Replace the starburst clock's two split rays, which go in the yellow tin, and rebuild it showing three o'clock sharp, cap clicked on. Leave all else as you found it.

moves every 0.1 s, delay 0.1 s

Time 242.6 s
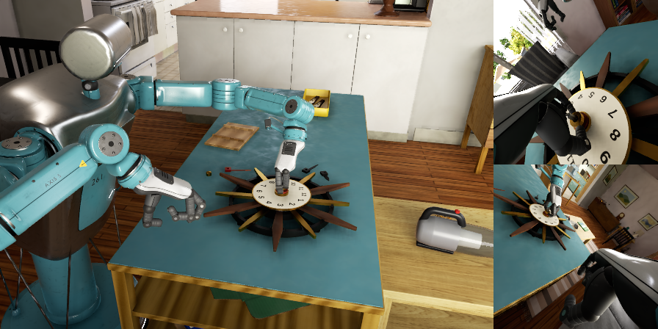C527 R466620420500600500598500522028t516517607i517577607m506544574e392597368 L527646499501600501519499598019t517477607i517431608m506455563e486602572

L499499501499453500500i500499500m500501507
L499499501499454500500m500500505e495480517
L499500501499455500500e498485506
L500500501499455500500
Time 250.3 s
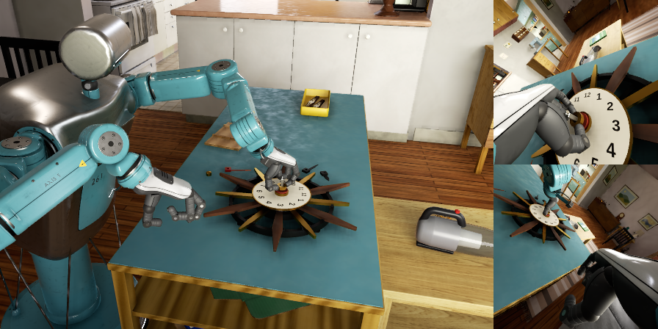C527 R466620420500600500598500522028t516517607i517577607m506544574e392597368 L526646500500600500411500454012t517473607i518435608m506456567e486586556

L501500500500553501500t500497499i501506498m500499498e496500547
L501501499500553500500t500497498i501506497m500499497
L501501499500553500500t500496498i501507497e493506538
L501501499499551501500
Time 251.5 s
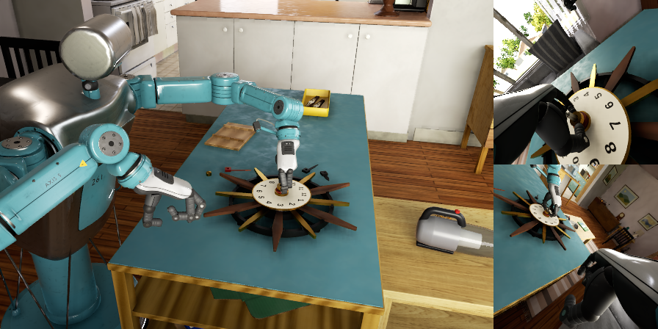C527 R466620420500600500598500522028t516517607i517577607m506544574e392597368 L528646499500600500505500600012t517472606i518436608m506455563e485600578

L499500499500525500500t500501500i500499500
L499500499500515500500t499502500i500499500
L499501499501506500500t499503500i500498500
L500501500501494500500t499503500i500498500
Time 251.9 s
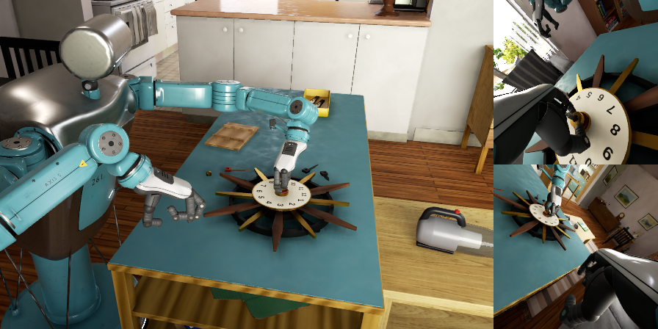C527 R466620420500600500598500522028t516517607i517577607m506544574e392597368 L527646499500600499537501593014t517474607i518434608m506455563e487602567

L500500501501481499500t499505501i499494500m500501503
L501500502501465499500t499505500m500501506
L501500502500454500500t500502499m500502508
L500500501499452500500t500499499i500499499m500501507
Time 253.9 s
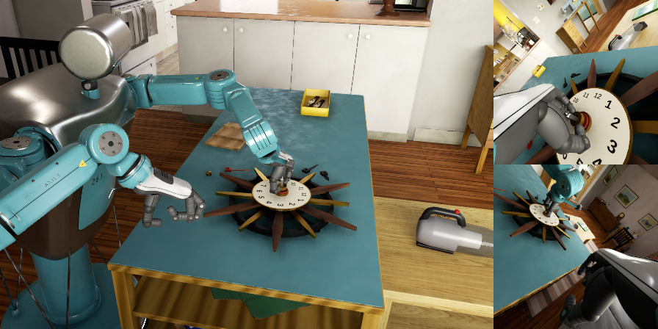C527 R466620420500600500598500522028t516517607i517577607m506544574e392597368 L526646500500600500451500413013t517473606i517433607m506457574e484590544

L500500500t500503500i500500501
Lt500500499i500501499m500500499
Lt500497498i500503498m500500497
Lt500497499
Li500503499m500500497
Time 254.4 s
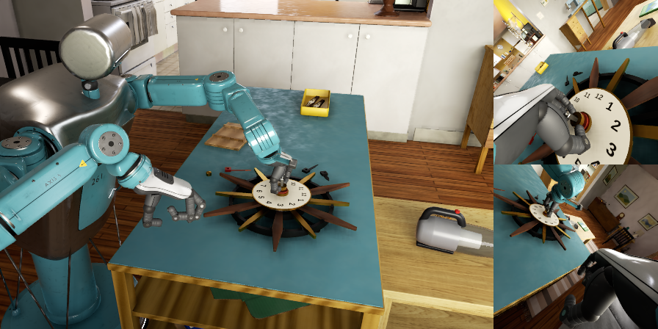C527 R466620420500600500598500522028t516517607i517577607m506544574e392597368 L526646500500600500454500411013t517474606i517435607m506457573e484590543

Lm500500497
L500500500500503500500m500500497
L500500500500509500500m500500497
L501500500500520500500e503493516
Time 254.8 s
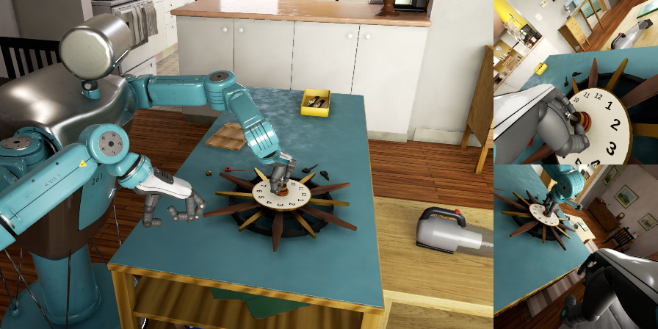C527 R466620420500600500598500522028t516517607i517577607m506544574e392597368 L526646500500600500451500413012t517473606i517435607m507457569e484590543

L501500501500536501500
L501500501500548501500t500499500i500504499m500499499e503488543
L501500501500553500500t500498500m500499499
L501500500500553500500i501504499m500499498
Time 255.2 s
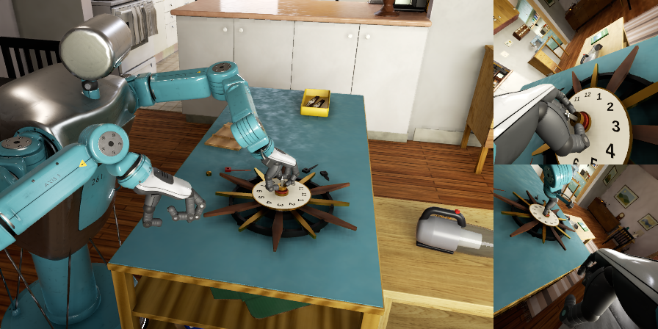C527 R466620420500600500598500522028t516517607i517577607m506544574e392597368 L526646500500600500412500452011t517472606i518436607m506456567e486587555

L501501500500553501500t500497499m500500497e496499547
L501501500500554501500t500497498i501505498m500500497
L501501499500554501500t500496498i501506498
L501501499499551501500e493506531
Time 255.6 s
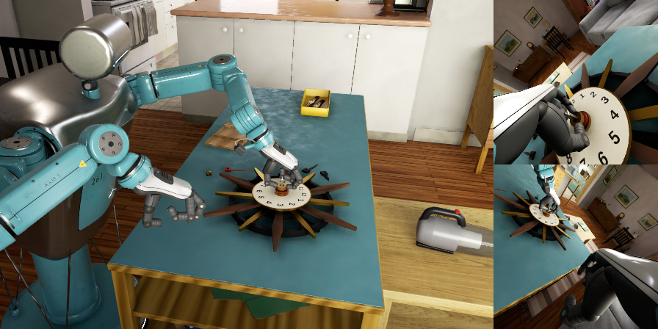C527 R466620420500600500598500522028t516517607i517577607m506544574e392597368 L527646500500600501404499529011t518471606i518435608m506456564e485586575

L501501499499547500500m500499499e495502519
L501501499500543500500
L501501499500541500500
L500501498500541500500
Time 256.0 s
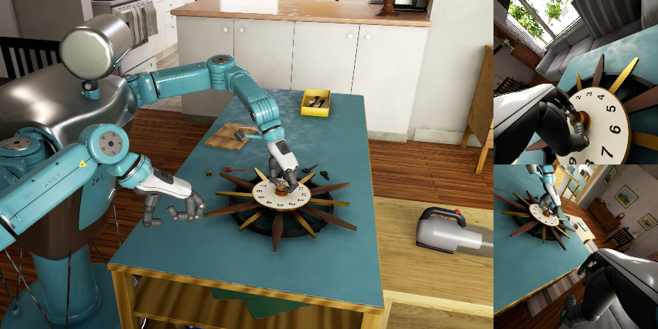C527 R466620420500600500598500522028t516517607i517577607m506544574e392597368 L527646500500600501442499582011t518471606i518435608m506455563e483588584

L500500498500543500500e506535487
L500501498500547500500e508538473
L500501498500549500500t500497499i501504498
L499501498500540500500t499499500i500501500
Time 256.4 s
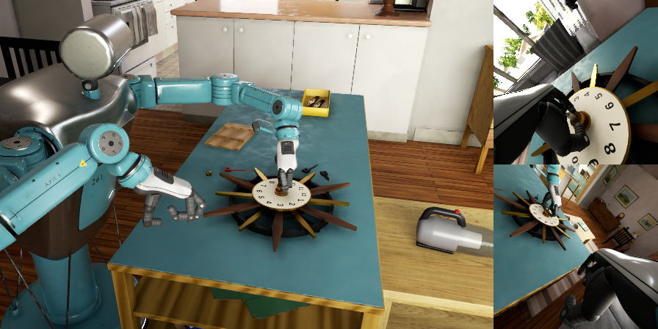C527 R466620420500600500598500522028t516517607i517577607m506544574e392597368 L527646499500600500503500600011t518471606i518436608m506455563e485601579

L499501499500527500500t500501500i500499500
L499501499501515500500i500498500
Lt500502500i500498500
L500500500501495500500t499503500i499497500
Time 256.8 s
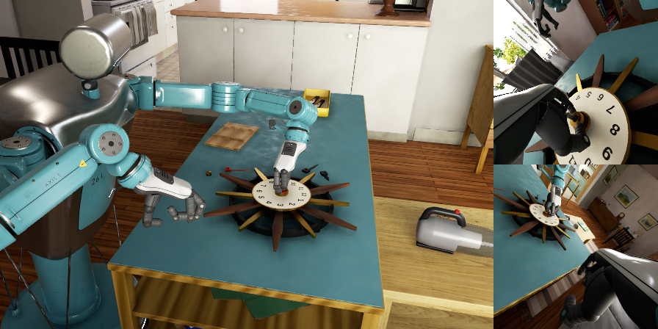C527 R466620420500600500598500522028t516517607i517577607m506544574e392596368 L527646499500600499537501593013t518473607i518434608m506455563e486603567

L500500500501483500500t498506500i499494500m500501502
L501501501501467500500t498506500m500501505e495497534
L500500502500454500500t499503500m500500506
L500499502499451500500m500500506
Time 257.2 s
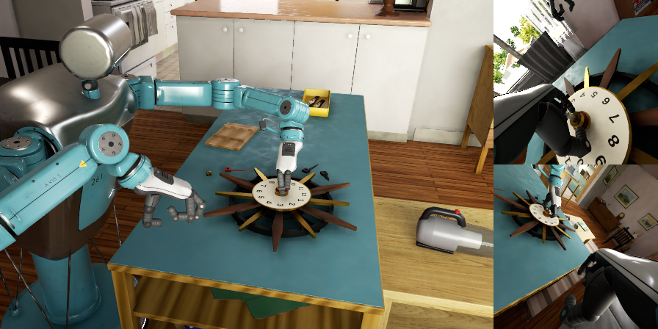C527 R466620420500600500598500522028t516517607i517577607m506544574e392597368 L528647499500600501504499600021t517479607i517429608m506456566e486603574

L499499501499454500500t500499500m500500506
L499500500499455500500m500501505
L499500500499455500500
L500500501500454500500
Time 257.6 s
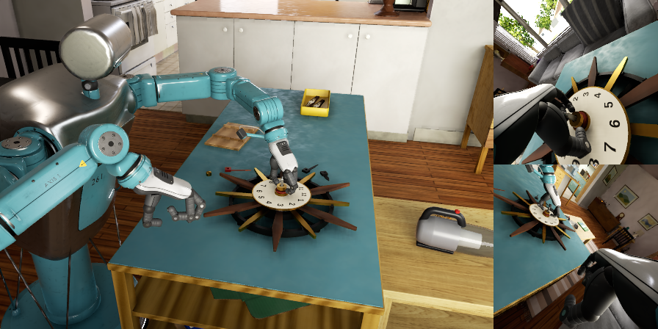C527 R466620420500600500598500522028t516517607i517577607m506544574e392597368 L527647500500600501440500580021t516478607i517428608m506456573e483598585

L500500501500451500500m500500501
L500499500500447500500
L499499500500446499500e508494463
L499500500500445499500
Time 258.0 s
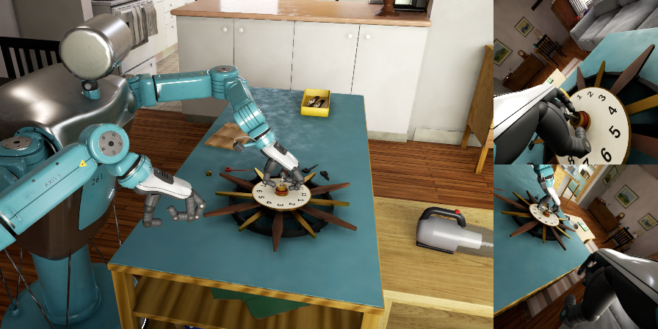C527 R466620420500600500598500522028t516517607i517577607m506544574e392597368 L527646500499600500402499521021t516478607i517428608m506456574e485595578

L499500501500445500500e505498453
L499500500500446500500
L499500499501446500500e499499448
L498501499501451501500t501496500i501505500e496491451
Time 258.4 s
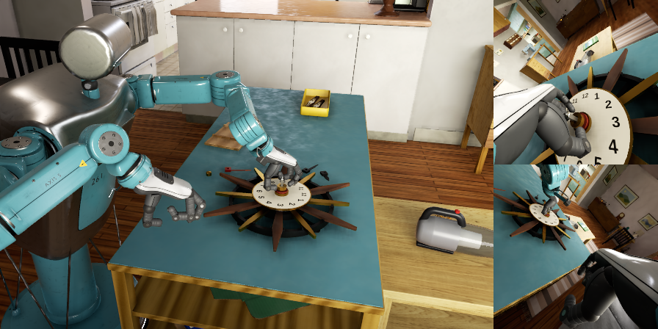C527 R466620420500600500598500522028t516517607i517577607m506544574e392596368 L527646500500600499416500446021t516478607i517428608m506456574e487594560

L498500500501463500500t501495500e494485463
L499499500500477500500i500505500e494486477
L499499500500487500500i500505500
L500500500500494500500t499503500i500505500
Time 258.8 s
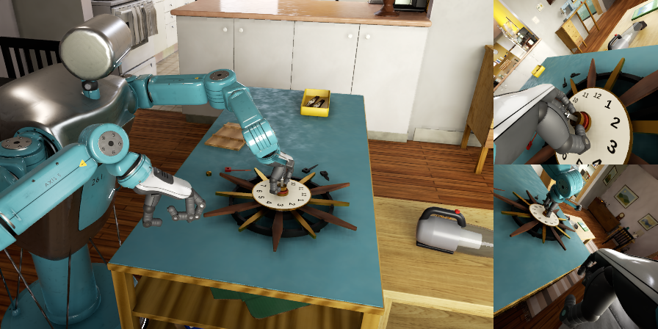C527 R466620420500600500598500522028t516517607i517577607m506544574e392597368 L526646500500600500450499413014t517474607i517433608m506456574e485590544

Li500505500
L500500499500500500500t500501499i500501499
Lt500497499i500502498m500500499
Lt501494498i501504497m500500497
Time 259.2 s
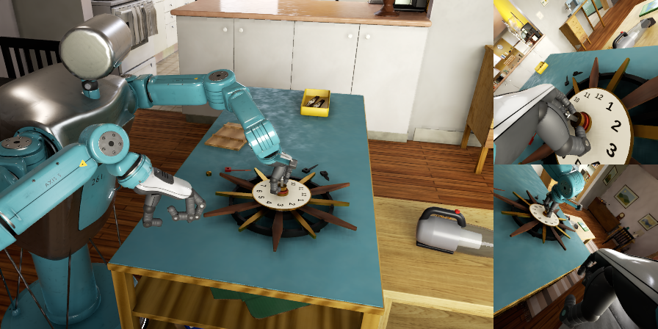C527 R466620420500600500598500522028t516517607i517577607m506544574e392597368 L526646500500600500454500411015t517476606i518436608m506456574e484589543

Lt500494499i501506498
Li501506498m500500497
L500500500500506500500t500496499i501507498m500500497e500493505
L500500500500514500500m500500497
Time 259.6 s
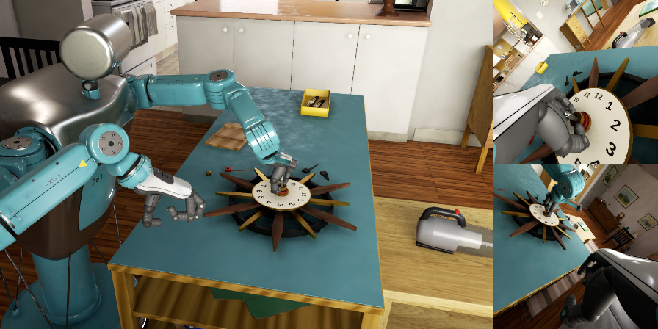C527 R466620420500600500598500522028t516517607i517577607m506544574e392597368 L526646500500600500453500412011t517472606i518436608m507456571e484590543

L501500501500529500500m500500497
L502500501500543500500m500500497
L502501501500551500500
L502501500500553500500m500500497e500494547
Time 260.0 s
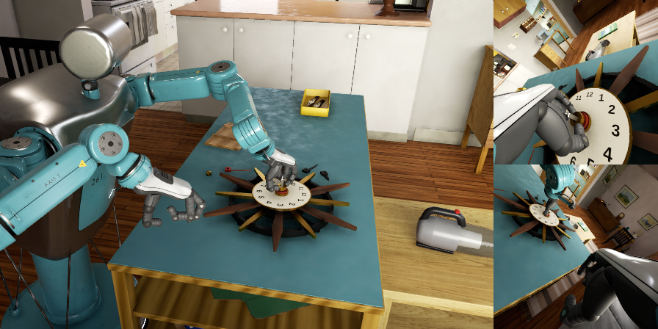C527 R466620420500600500598500522028t516517607i517577607m506544574e392597368 L526646500500600500417500444011t517472607i518436608m507456567e485586553

L502501500500554501500
L502501500500554501500m500500497e495500545
L501501500500553500500
L501501499500553500500
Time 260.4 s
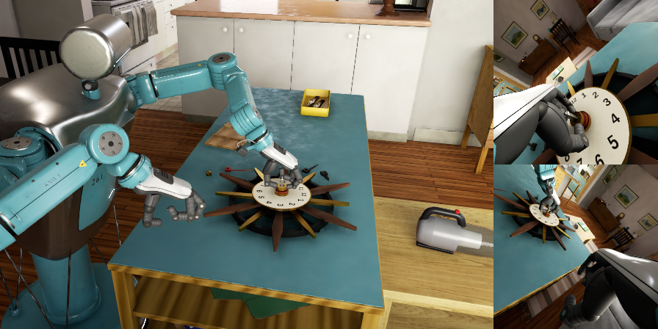C527 R466620420500600500598500522028t516517607i517577607m506544574e392597368 L527646500499600500402499519011t517472607i518436608m507456564e485584573

L501501499500549500500m500499499e494504524
L501501499500543500500
L500501499500540500500
L500501499500540500500
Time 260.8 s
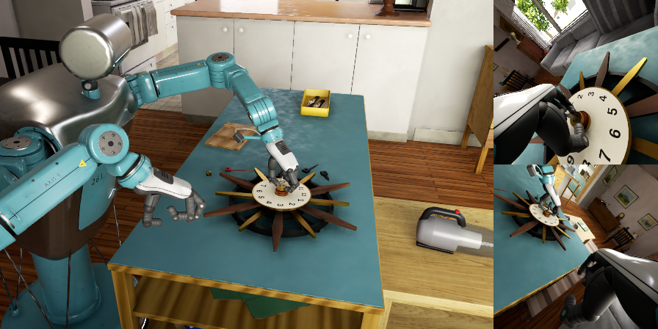C527 R466620420500600500598500522028t516517607i517577607m506544574e392597368 L527646500500600501436499576011t517472607i518436608m507455563e483587583

L500501498500540500500e505527494
L500501498500543500500e507537484
L500501498500548500500
L499501498500546500500t500498499i501504499
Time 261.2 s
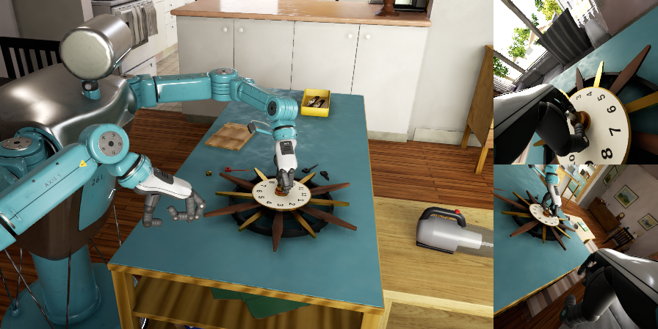C527 R466620420500600500598500522028t516517607i517577607m506544574e392597368 L527646499500600500491500600011t517472607i518436608m507455563e484598581

L499501498500536500500t499500500i500501500
L499501499500523500500t500501500i500499500
L499501499501513500500t499502500i499498500
L499501500502503500500t499502500i499497500
